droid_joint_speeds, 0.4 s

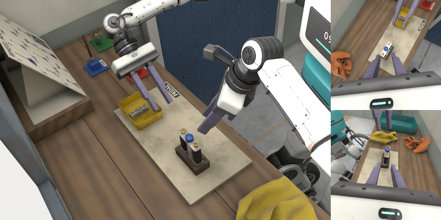R joints 96 30 -103 47 -28 90 -95, 555 -123 154, -25 75 -61, 95 33 0, 36. L joints 100 31 -78 112 -96 84 48, 473 26 202, 39 -26 -88, -57 -82 0, 40. Torso joints 303. Camera 635 570 876, -8 -67 -73, -95 27 -14

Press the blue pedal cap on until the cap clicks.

[0.00, 0.00, 0.00, 0.01, 0.00, 0.00, 0.00, 0.72, -0.01, 0.22, 0.07, 0.35, -0.16, -0.12, 0.15, 0.69, 0.000]
